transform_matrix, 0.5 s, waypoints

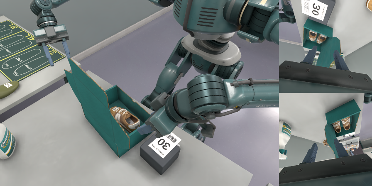R 568 -243 237, 21 67 -71, -96 29 0, 52. L 531 181 241, 11 -55 -83, 99 16 2, 52. Base. Camera 762 390 666, -48 -51 -71, -73 69 0
right matrix: -0.206 -0.956 0.209 0.568 -0.679 0.293 0.674 -0.243 -0.705 -0.003 -0.709 0.237; gripper: 0.052
left matrix: -0.123 0.986 0.109 0.531 0.822 0.162 -0.546 0.181 -0.556 0.023 -0.831 0.241; gripper: 0.052
base: 0.000 0.000 0.000

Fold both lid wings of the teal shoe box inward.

right matrix: -0.205 -0.956 0.209 0.568 -0.679 0.293 0.673 -0.243 -0.705 -0.004 -0.709 0.237
left matrix: -0.158 0.971 0.178 0.585 0.687 0.238 -0.686 0.206 -0.709 0.014 -0.705 0.239
